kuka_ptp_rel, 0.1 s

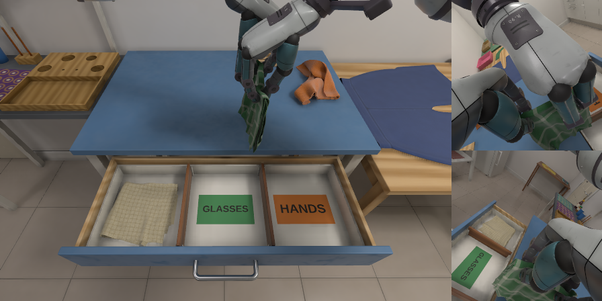R joints 139 51 -101 113 121 -56 -36, 622 -75 321, 2 0 -100, -1 100 0, 0, tips 22 50 152, 31 69 154, 6 66 153. L joints 134 30 -97 94 120 -56 -32, 713 -78 325, 0 1 -100, 0 100 1, 0, tips 22 -49 152, 31 -68 154, 6 -66 153. Torso joints 380. Base. Head 0 50. Camera 230 0 599, 64 0 -77, 0 -100 0

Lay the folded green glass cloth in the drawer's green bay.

R: PTP_REL {A1 0.60, A2 2.46, A3 -0.33, A4 3.12, A5 -0.47, A6 0.12, A7 0.79}
R: GRIP(0.4)
L: PTP_REL {A1 0.86, A2 -0.26, A3 -0.59, A4 2.76, A5 -1.04, A6 1.65, A7 3.01}
